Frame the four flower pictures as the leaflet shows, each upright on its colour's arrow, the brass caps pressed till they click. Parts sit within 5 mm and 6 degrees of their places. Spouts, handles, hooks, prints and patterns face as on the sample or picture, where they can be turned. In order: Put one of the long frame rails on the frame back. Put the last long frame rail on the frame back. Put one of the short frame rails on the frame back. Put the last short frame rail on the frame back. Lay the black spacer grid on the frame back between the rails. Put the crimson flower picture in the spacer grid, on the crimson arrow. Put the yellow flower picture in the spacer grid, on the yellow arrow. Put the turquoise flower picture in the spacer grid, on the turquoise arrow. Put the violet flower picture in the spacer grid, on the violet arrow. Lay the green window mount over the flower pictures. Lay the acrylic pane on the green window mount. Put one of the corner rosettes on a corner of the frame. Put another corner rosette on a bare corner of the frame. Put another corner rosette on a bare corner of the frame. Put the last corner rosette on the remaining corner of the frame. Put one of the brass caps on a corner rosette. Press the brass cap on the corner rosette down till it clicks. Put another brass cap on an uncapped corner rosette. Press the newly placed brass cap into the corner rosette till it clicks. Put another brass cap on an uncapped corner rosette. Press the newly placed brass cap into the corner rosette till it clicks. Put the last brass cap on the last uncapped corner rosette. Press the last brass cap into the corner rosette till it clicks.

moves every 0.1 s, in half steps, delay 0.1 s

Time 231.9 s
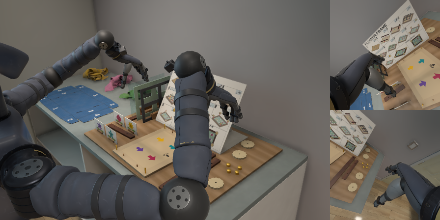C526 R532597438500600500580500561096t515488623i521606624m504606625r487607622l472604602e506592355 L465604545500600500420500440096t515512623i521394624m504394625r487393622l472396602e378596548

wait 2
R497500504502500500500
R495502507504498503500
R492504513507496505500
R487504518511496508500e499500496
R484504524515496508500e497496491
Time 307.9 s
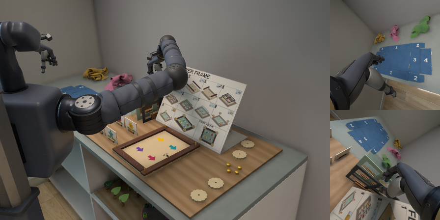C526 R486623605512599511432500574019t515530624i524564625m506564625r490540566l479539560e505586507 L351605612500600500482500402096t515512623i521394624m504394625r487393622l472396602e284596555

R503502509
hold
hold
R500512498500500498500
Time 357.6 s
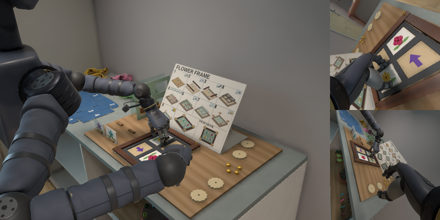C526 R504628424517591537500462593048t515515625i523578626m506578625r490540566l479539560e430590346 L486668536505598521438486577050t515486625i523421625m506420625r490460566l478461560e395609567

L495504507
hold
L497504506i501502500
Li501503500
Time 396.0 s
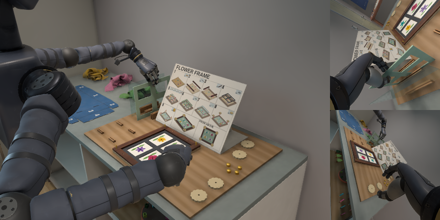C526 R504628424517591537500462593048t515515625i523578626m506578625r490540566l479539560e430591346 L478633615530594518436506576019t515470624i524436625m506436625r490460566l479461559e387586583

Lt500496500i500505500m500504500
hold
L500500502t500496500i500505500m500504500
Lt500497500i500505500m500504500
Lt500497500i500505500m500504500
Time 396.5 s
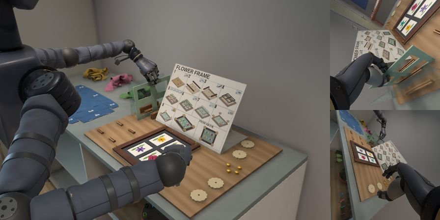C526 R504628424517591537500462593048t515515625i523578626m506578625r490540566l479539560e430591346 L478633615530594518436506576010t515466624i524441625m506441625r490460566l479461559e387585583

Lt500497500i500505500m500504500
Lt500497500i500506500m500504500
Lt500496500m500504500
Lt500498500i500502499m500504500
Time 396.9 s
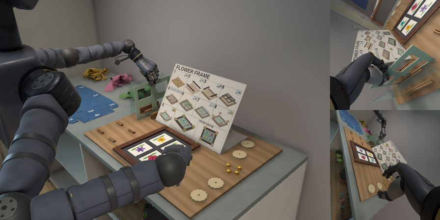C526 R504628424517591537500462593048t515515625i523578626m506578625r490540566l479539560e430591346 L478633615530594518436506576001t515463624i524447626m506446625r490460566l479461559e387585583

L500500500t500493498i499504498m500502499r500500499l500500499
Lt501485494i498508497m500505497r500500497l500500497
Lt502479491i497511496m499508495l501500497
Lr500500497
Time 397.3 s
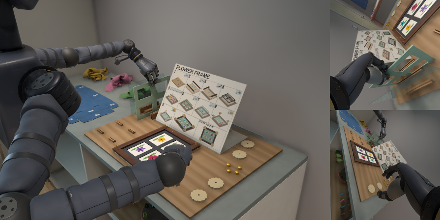C526 R504628424517591537500462593048t515515625i523578626m506578625r490540566l479539560e430591346 L479633615530594518436506576000t515461624i524448626m506447625r490460564l479461558e387585583

Lt502480492i496512495m499509495r500500497l501499498
Ll500500498
Lr500500497l500500498
L500496500t503480492l500500498
L500488500r500499497l500499498
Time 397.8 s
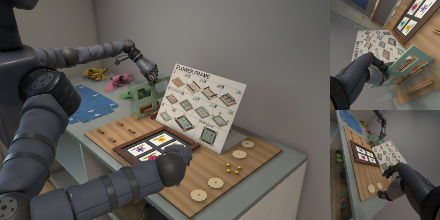C526 R504628424517591537500462593048t515515625i523578626m506578625r490540566l479539560e430591346 L479632615530594518436506576000t515461624i523448626m506448625r490460560l479460554e387585583

L500472500
L498456500
L498448500r500499498l500499498
L500446500e497470508
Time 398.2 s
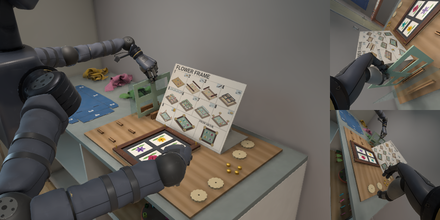C526 R504628424517591537500462593048t515515625i523578626m506578625r490540566l479539560e430591346 L478624615530594518436506576000t515461624i523448626m506448624r490459557l478459552e386582584

L500454500
L500468500r499499499
L500482500
hold
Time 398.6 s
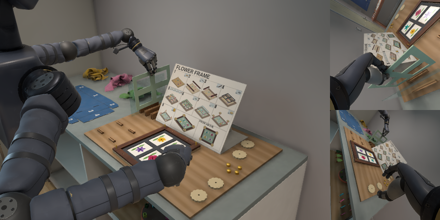C526 R504628424517591537500462593048t515515625i523578626m506578625r490540566l479539560e430590346 L478618615530594518436505576000t515461624i523449626m506448625r490458556l478459551e386578585

hold
hold
L490496488
L478490474
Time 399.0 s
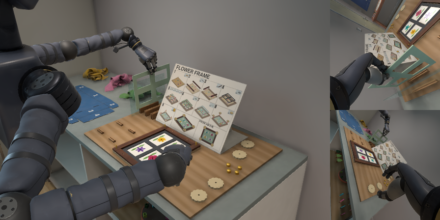C526 R504628424517591537500462593048t515515625i523578626m506578625r490540566l479539560e430590346 L478617615530594518436506576000t515461624i523449626m506448625r490458556l478459551e384578585

L458480457
L441474438
L431472425498502500500e398502521
L434470419e407494514
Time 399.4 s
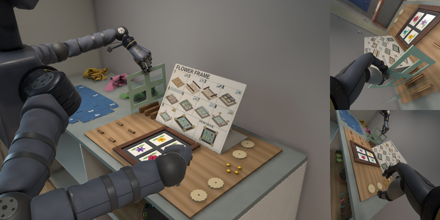C526 R504628424517591537500462593048t515515625i523578626m506578625r490540566l479539560e430590346 L469613605530594519436505576000t515461624i523449626m506448625r490458556l478459551e366580590

L444474418e424492508
L458482417
L477492413
L493498412498502500500
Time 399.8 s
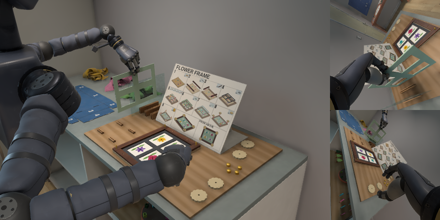C526 R504628424517591537500462593048t515515625i523578626m506578625r490540566l479539560e430591346 L458608587530594518436506577000t515461624i523449626m506448625r490458556l478459551e353579591

L512506411
L526512409
L541518405498500500500e541506498
L547522404
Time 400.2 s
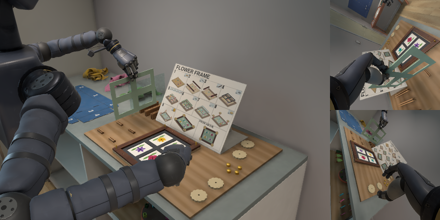C526 R504628424517591537500462593048t515515625i523578626m506578625r490540566l479539560e430590346 L462610565530594517437506577000t515461624i523449626m506448625r490458556l478459551e358581591

L551522405498502498500
L551522405
L551524405
L551524405
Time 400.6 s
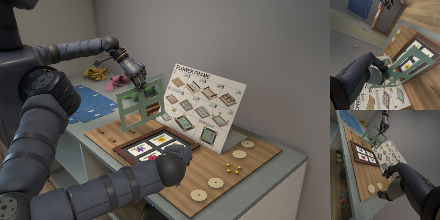C526 R504628424517591537500463593048t515515625i523578626m506578625r490540566l479539560e430590346 L473615545531594516437507577000t515461624i523449626m506448625r490458556l478459551e373584588

L551524405e577512473
L551522407498500498500e578510467
L552520413
L551522419
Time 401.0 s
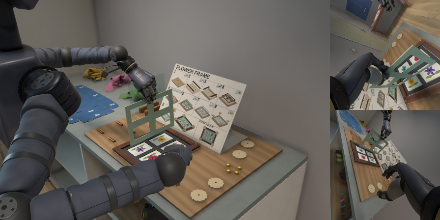C526 R504628424517591537500462593048t515515625i523578626m506578625r490540566l479539560e430590346 L483620527531594516437508577000t515461624i523449626m506448625r490458556l478459551e390586581

L550520425500502500500
L547518434
L536512453
L523508471
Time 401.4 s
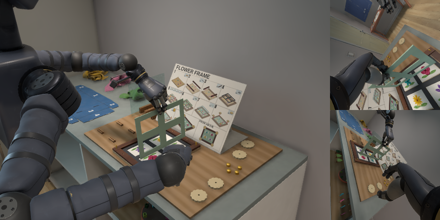C526 R504628424517591537500462593048t515515625i523578626m506578625r490540566l479539560e430590346 L494624511531594515438508578000t515461624i523449626m506448625r490458556l478459551e403589572

L510504487
hold
hold
L498498500m500508496r500499500
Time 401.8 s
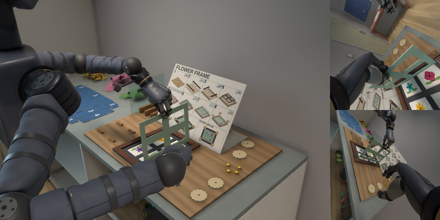C526 R504628424517591537500462593048t515515625i523578626m506578625r490540566l479539560e430590346 L495625509531594515438508578000t515461624i523449626m506448625r490458556l478459551e404590570

hold
L498500502496500497500
L497502504492500497500
L497506506490500496500
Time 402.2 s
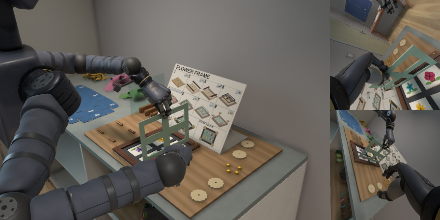C526 R504628424517591537500462593048t515515625i523578626m506578625r490540566l479539560e430590346 L495625509533594514438510578000t515461624i523449626m507448625r490457556l478459551e403591571

L497508508490500496500
L497512506492500497500
L498516502
L493514505496500499500
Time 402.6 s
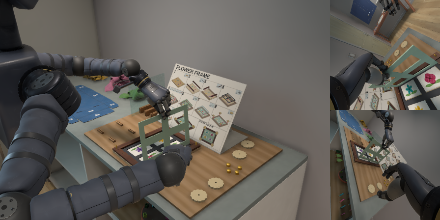C526 R504628424517591537500462593048t515515625i523578626m506578625r490540566l479539560e430590346 L494627510534594508438516577000t515461624i523449626m507448625r490457556l478459551e400594572

L488514514494500497500
L480512523491500493500
L475516531487500490500i498511496
L475520533484500487500
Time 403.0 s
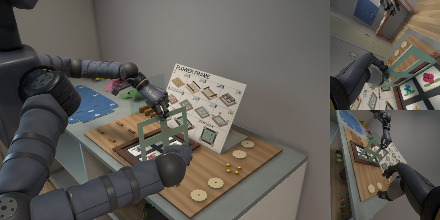C526 R504628424517591537500462593048t515515625i523578626m506578625r490540566l479539560e430590346 L492629513538592503439523576000t515460624i523449626m507448625r490457556l478459551e393598575

L477520531482500485500
L483520522485500490500e453518513
L488518514491500495500t502485494i498508497m499507497
L490520513t501495498i499503499m499502499
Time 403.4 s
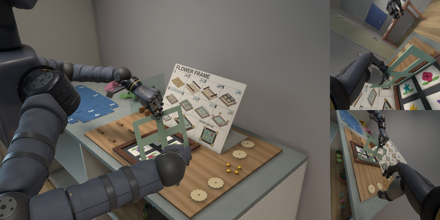C526 R503628424517591537499462593048t515515625i523578626m506578625r490540566l479539560e430590346 L488631519547588493442537572000t515461624i524449626m507448625r490457556l478459551e383601579

L488524514498500500500t500501500i500499500m500499500
L485526516t500502500i500498500m500497500
L485524520t500499500i500499500m500499500
L483520520t500501500i499499500m500498500
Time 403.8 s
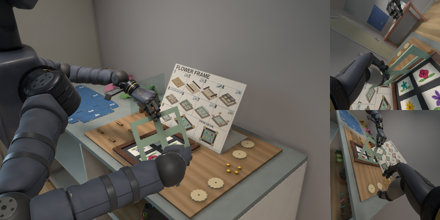C526 R504628424517591537500462593048t515515625i523578626m506578625r490540566l479539560e430590346 L484635523547588492442538572002t515464624i525446626m507446625r490457556l478459551e378603580

L483522520t500503500i499495500m500495500
L485522518t500512500i499488499m500488501r500500503l501502503
L487524518t500505500i500493499m500496501r500500504l501502505
L487524518t500509500i500490499m499492500r500501503l500501504
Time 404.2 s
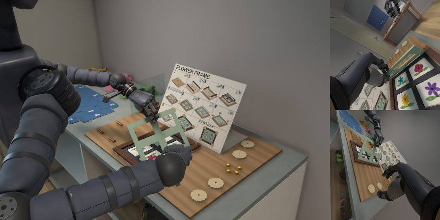C526 R504628424517591537500462593048t515515625i523578626m506578625r490540566l479539560e430590346 L482639526548588492442538572017t515471624i524439626m507438625r490457558l479460553e373604580

L487526516t500503500i500496500m499496500r500502505
L488526514t500507500i500493500m499492500l500500502
L488528512t500504500i500497500m500496500r500500503
L490530513t500506500i500494500m500494500r500500502l501500502
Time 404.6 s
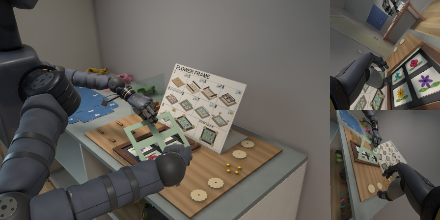C526 R504628424517591537500462593048t515515625i523578626m506578625r490540566l479539560e430590346 L479645529547588492442538572031t515477624i524431625m506431625r490459563l478461556e370606580

L490530511i500496500r500500502
L490530511t500505500i500495500m500495500l500500502
L493530509t500504500i500496500m500496500r500501501
L495532507t500505500i500495500m500495500r500501501l500500501
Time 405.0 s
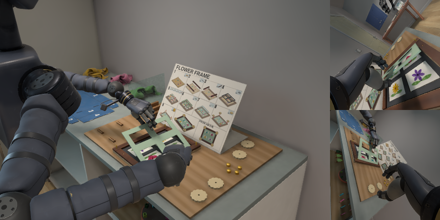C526 R504628424517591537500462593048t515515625i523578626m506578625r490540566l479539560e430590346 L477651532547588492442538572043t515483624i524425625m506425625r490459565l478461559e367608579

L495534505i500497500m500497500
L495538505
L495540505
L495536505t501500500e499512494
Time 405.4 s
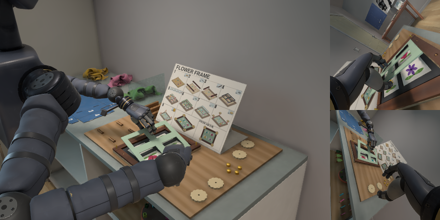C526 R504628424517591537500462593048t515515625i523578626m506578625r490540566l479539560e430590346 L476659533547588492442538572051t515487624i524422625m506422625r490460566l478461559e366612577

L495528505e499508496
L495518507
L493510509
L492504511
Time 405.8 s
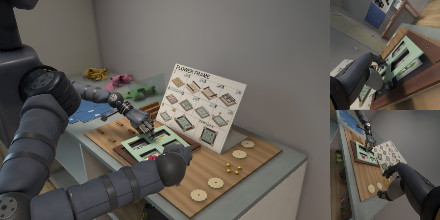C526 R504628424517591537500462593048t515515625i523578626m506578625r490540566l479539560e430590346 L475665534547588492442538572051t515488624i524422625m506422625r490460566l478461559e365614576

L492500511
L490500511
L490500511
L490500511t499501500
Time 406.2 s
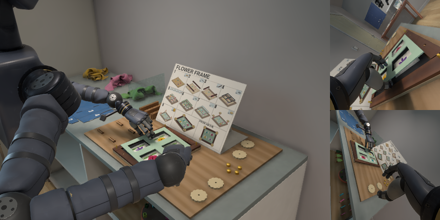C526 R504628424517591537500462593048t515515625i523578626m506578625r490540566l479539560e430590346 L473665537548588492442538572048t516485624i524422625m506422625r490460566l478461559e363614577

L490502511t499503500
L493502509
L495502505t500503500
Lt500504500
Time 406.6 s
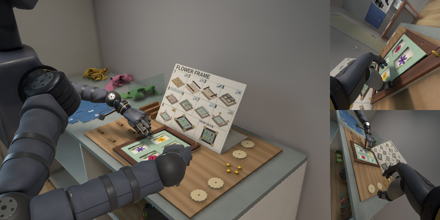C526 R504628424517591537500462593048t515515625i523578626m506578625r490540566l479539560e430590346 L471665539547588492442538572049t514485624i524422625m506422625r490460566l478461559e361614577

hold
L500500502
Lt501504501
hold
L499490496500500502500
L498480488499500504500t501504500
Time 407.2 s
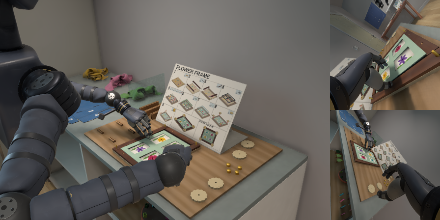C526 R504628424517591537500462593048t515515625i523578626m506578625r490540566l479539560e430590346 L471664538547588492442538572051t515488625i524422625m506422625r490460566l478461559e361613577

L494482461498504510500t501500500
L489492429497506518500t500496500
L485498413494508523500
L484500408494508525500
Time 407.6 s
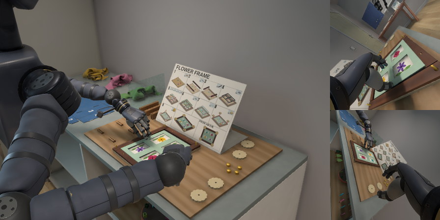C526 R504628424517591537500462593048t515515625i523578626m506578625r490540566l479539560e430590346 L469662528538592489440533573050t515487625i524422625m506422625r490460566l478461559e366610579

L484502408494508525500
L483502410494506523500
L483504412496506524500e549504483
L484506419497504522500
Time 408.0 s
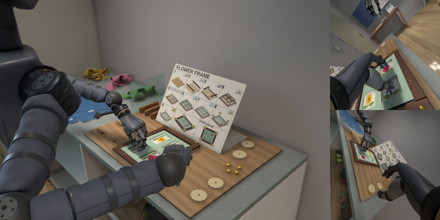C526 R504628424517591537500462593048t515515625i523578626m506578625r490540566l479539560e430590346 L465663509520597484439525575049t515486625i524422625m506422625r490460566l478461559e376611576

L491510442496502516500
L495514469496502510500
L499512492
L502510502
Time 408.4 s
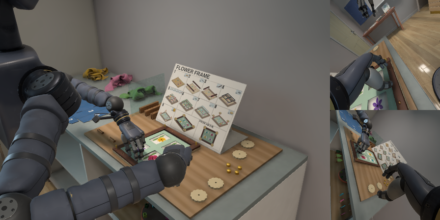C526 R504628424517591537500462593048t515515625i523578626m506578625r490540566l479539560e430590346 L462665498510598482438520576049t515486625i524422625m506422625r490460566l478461559e381613573

L505506505
L507502505
L507502505t499499499
L507502507
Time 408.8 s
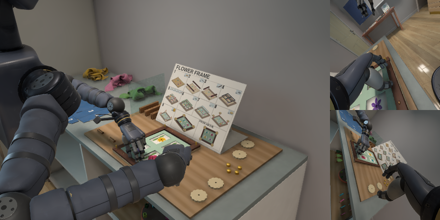C526 R504628424517591537500462593048t515515625i523578626m506578625r490540566l479539560e430590346 L463666499510598482438520576049t516485625i524422625m506422625r490460566l478461559e381613572

L505500505
L504500503
hold
hold
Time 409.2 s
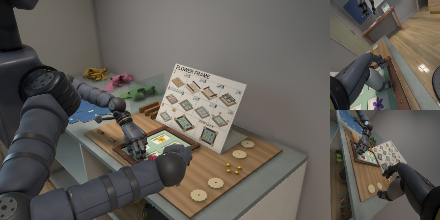C526 R504628424517591537500462593048t515515625i523578626m506578625r490540566l479539560e430591346 L464666500510598482438520576048t515484624i524422625m506422625r490460566l478461559e382613572

hold
L500490500
L499478504t500496500i500504500m500504500
L497466522502500498500t500488500i500512500m500512500
L494460542504500499500i500512500m500512500
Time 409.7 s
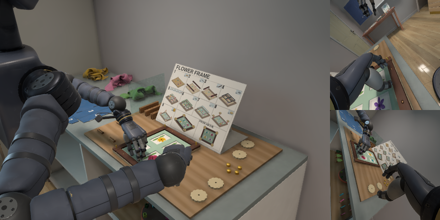C526 R504628424517591537500462593048t515515625i523578626m506578625r490540566l479539560e430591346 L464663501510598482438521576043t515482624i524424625m506424625r490460566l478461559e381611574

L491456569507498497500t500490500i500505500m500506500
L492458592507498495500t500498500i500504500m500504500
L496464603509498495500t500498500
L502468606511496496500m500503499
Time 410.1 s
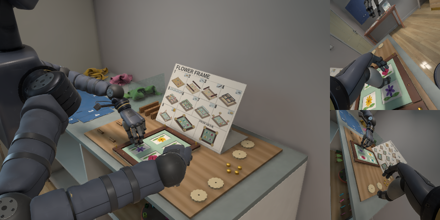C526 R504628424517591537500462593048t515515625i523578626m506578625r490540566l479539560e430591346 L463653520514598488438518576022t515472624i524435625m506435626r490460566l478461559e373603581

L506470604513496496500t501491498i499505499m500505498r500500498l501500499
L508468604511498494500t500499500i500501500m500502500r500499500l501500500e475466520
L508468604511498494500t501494498i500504499m500503499r500500499l501500499e477466519
L508468606513498494500t500503501i500498500m500498501r500500501l500500501
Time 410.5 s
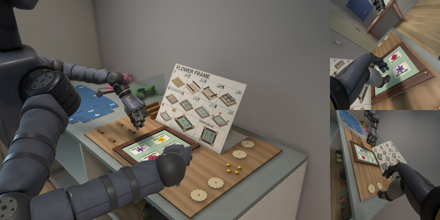C526 R504628424517591537500462593048t515515625i523578626m506578625r490540566l479539560e430590346 L465647539518598495437515576014t515467623i523438625m506438625r490460565l479461559e367596585

L506470606513498494500
L506470604511498494500i500497501m500497501
L508470604511498494500
L508468604513498494500
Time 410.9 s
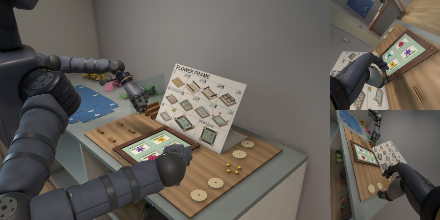C526 R504628424517591537500462593048t515515625i523578626m506578625r490540566l479539560e430591346 L466641562523597504437512577018t515469624i523436625m506436625r490460566l479461560e364592587

L508468604513498496500
L506470604511498496500e505480505
L506470604511498494500e509478505
L508470604513498494500e514482502
